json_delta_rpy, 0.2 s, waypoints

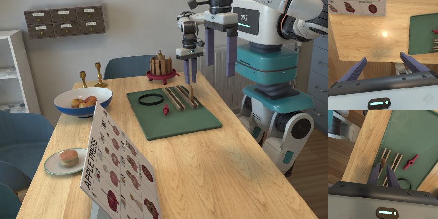R 312 -211 136, 0 0 -100, 98 19 0, 26. L 420 320 356, 0 0 -100, 0 -100 0, 128. Base. Camera 863 1198 640, -25 -88 -40, -95 30 -6

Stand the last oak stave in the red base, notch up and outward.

{"right": {"position": {"x": -0.1, "y": 0.0, "z": -17.1}, "rotation": {"roll": 0.0, "pitch": 0.0, "yaw": -2.0}}, "left": {"position": {"x": -0.2, "y": -0.1, "z": -0.1}}, "base": {"forward": -0.1, "left": 0.1, "turn_left": 0.0}}
